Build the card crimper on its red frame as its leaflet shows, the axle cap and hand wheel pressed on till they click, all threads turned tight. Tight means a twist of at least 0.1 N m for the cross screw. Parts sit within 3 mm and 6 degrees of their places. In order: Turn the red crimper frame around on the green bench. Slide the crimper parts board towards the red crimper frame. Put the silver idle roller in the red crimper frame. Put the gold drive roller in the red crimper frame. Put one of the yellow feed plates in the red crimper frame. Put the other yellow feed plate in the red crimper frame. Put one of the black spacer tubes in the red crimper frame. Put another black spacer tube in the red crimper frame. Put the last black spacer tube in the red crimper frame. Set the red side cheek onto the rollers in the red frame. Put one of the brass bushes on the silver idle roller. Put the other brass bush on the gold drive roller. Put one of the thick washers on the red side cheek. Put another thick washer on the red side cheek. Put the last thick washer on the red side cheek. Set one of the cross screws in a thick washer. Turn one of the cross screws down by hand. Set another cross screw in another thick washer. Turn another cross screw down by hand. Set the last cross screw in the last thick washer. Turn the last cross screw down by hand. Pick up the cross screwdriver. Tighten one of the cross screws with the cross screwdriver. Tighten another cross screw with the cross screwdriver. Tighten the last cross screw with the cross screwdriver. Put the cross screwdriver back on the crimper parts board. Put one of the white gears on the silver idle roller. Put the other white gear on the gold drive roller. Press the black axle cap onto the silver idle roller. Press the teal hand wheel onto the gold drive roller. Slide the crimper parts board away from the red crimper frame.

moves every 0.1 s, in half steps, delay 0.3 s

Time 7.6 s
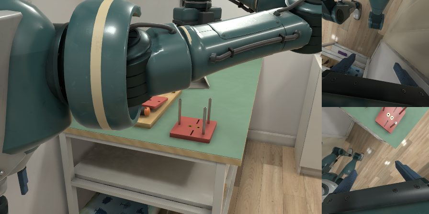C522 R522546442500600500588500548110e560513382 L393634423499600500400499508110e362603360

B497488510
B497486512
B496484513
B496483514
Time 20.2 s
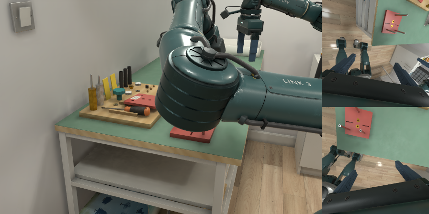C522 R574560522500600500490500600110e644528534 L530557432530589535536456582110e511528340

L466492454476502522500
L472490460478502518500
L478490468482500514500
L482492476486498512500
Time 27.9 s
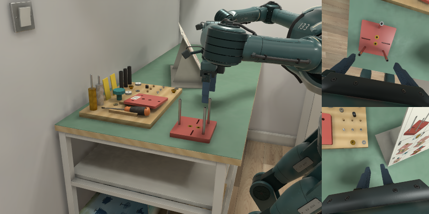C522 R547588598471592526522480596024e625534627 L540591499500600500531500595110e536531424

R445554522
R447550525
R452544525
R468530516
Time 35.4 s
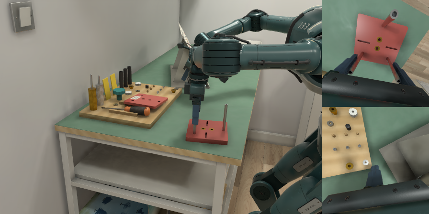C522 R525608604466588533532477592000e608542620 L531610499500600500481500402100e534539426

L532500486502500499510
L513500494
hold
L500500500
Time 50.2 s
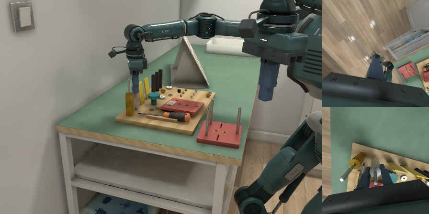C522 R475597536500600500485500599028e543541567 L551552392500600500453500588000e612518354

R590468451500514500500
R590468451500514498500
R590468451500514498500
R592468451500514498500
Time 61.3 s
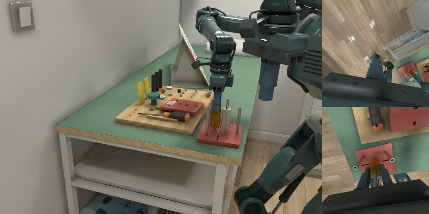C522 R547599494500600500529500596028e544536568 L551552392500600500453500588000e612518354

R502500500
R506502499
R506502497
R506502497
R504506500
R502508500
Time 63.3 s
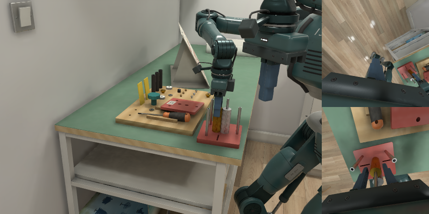C522 R548603494500600500529500596041e544538568 L551552392500600500453500588000e612518354

R500406500e509448505
R485422511500492500495e513460513
R461448532500478500500
R441476552500464500500
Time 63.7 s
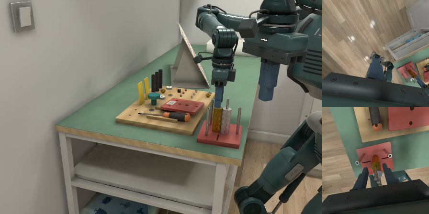C522 R548592494500600500529500596041e545532569 L551551392500600500453500588000e612518354

R426498565500452500500
R418510570502446500500
R416514572502444500500
R414512572500444500500
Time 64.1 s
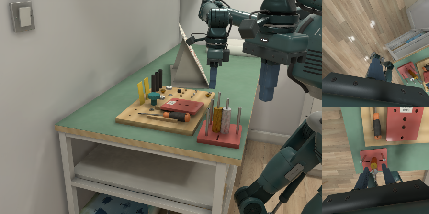C522 R541580500500600499514501599036e548528575 L551552392500600500453500588000e612518354

R416512572500446500500
R416512572500446502500
R414512572500444502500
R414512570500444502500
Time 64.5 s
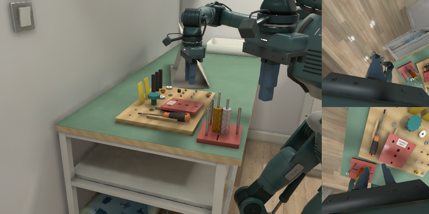C522 R523582516500600499474501596036e553532584 L551552392500600500453500588000e612518354

R416512570500444502500
R416512570500444502500e491498489
R414512572502444502500
R420516566502448502500
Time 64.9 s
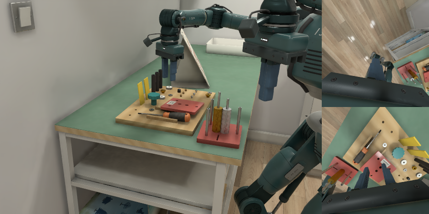C522 R504585532500600499438501578036e555535587 L551552392500600500453500588000e612518354

R431528557500456502500
R449530539500468502500
R477522516
R494510501
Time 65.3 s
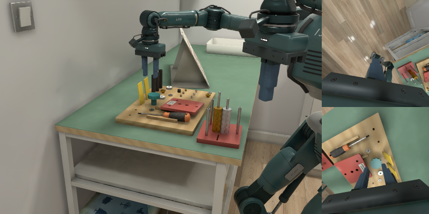C522 R487588547500600500412500547036e552536583 L551552392500600500453500588000e612518354

R500504498
hold
hold
hold
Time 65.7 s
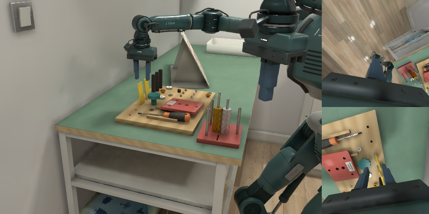C522 R480592553500600500406500535036e550538580 L551552392500600500453500588000e612518354

R500526496500496500500
R500550496
R500544498
R500520498500498500500
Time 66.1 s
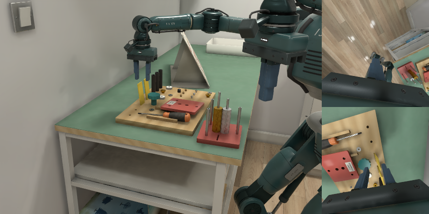C522 R480593552499600500406499534036e550538580 L551552392500600500453500588000e612518354

hold
hold
R500500500500500500464
hold
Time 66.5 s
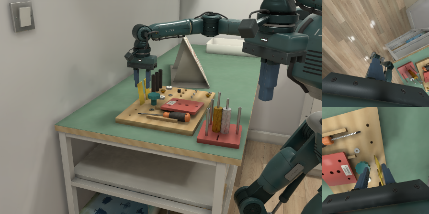C522 R480601552500600500405500532036e550542580 L551552392500600500453500588000e612518354

hold
hold
hold
hold
hold
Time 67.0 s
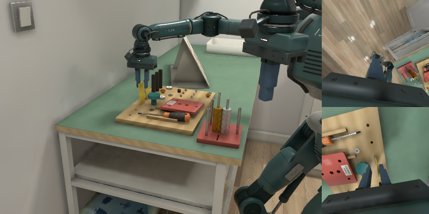C522 R480601552500600500405500532018e550542580 L551552392500600500453500588000e612518354

hold
R500464500
R502428500
R507416493
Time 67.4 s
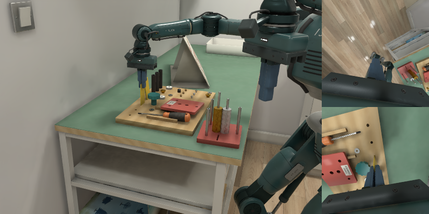C522 R480601552500600500405500532003e550542580 L551552392500600500453500588000e612518354

R516428482
R538448460
R561468438
R572480427
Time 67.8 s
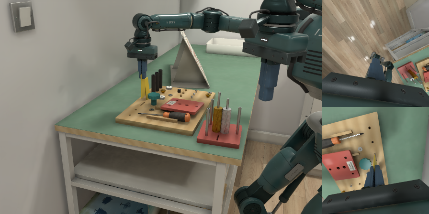C522 R481589551499600500405499532003e550537580 L551552392500600500453500588000e612518354

R571486425
R571488425
R573488425e497486494
R573488425500498498500
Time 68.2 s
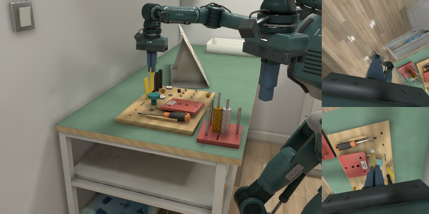C522 R492580539499600500405499532003e553534583 L551552392500600500453500588000e612518354

R573488425
R571486425
R571486425
R572488427498498500500
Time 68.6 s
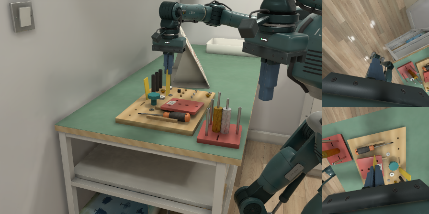C522 R508577523499600500405499532003e552531582 L551551392500600500453500589000e612518354

R571488425
R573486425e479478452
R573486425500498498500e479474444
R572492427
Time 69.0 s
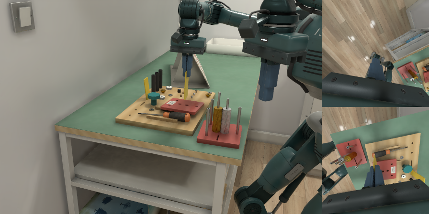C522 R523575507499600500405499531003e549529577 L551552392500600500453500588000e612518354

R568500429
R553528445
R535556463
R517574484
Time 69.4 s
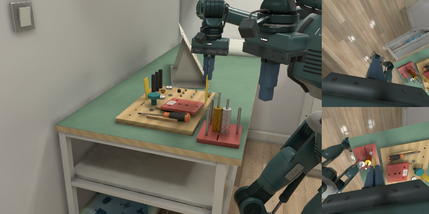C522 R539572490500600500405500530003e544524565 L551551392500600500453500588000e612518354

R506580495
R502580500
R500574500
R500548500
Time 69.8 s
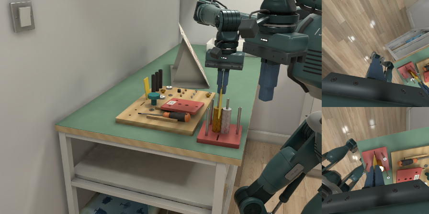C522 R547582482500600500405500530003e541528556 L551552392500600500453500588000e612518354

R500522500
R500506500
R500502500
hold
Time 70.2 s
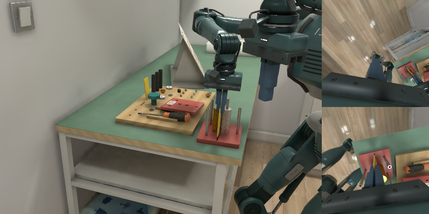C522 R547597482500600500405500530003e540536556 L551552392500600500453500588000e612518354

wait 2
R500502500
R500504500
R500508500
R500510500
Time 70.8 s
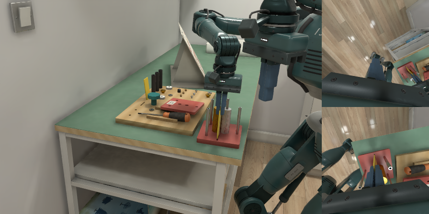C522 R547598482500600500405500530003e540537556 L551552392500600500453500588000e612518354

R500512500
R500500500
hold
hold
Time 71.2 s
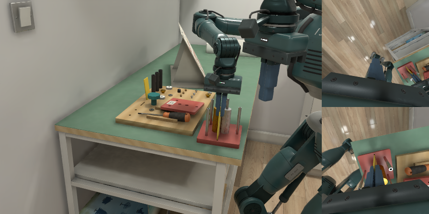C522 R547599482500600500405500530003e540537556 L551552392500600500453500588000e612518354

hold
hold
hold
R500496500
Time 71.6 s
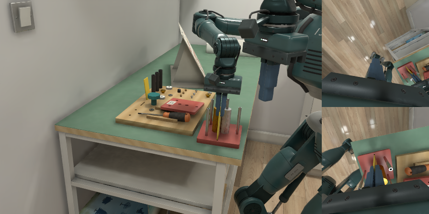C522 R547599482500600500405500530003e540537556 L551552392500600500453500588000e612518354

R500494500
hold
hold
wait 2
R500502498500498500500
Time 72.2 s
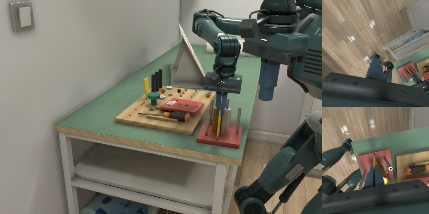C522 R547599482500600500405500530003e540537556 L551552392500600500453500588000e612518354

R500504498
R500508500
R500510500
R502512500
R502512500
R500512500
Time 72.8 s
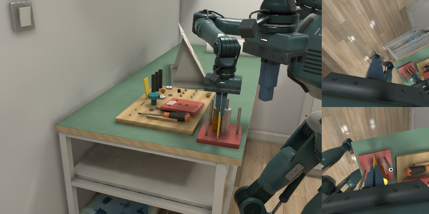C522 R547599481500600500404500529003e540537555 L551552392500600500453500588000e612518354

R500508500
R500504500
hold
hold
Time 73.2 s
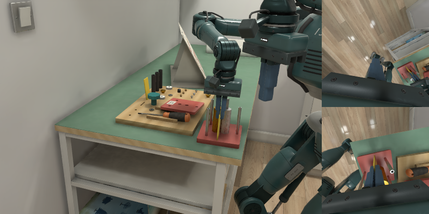C522 R547602481500600500404500529003e540539555 L551552392500600500453500588000e612518354

R500502502500500500510
R500502502500500500506
hold
hold
hold
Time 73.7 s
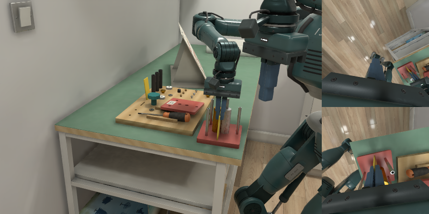C522 R547602481500600500404500529003e540539555 L551552392500600500453500588000e612518354

hold
R500498500500500500528
hold
hold
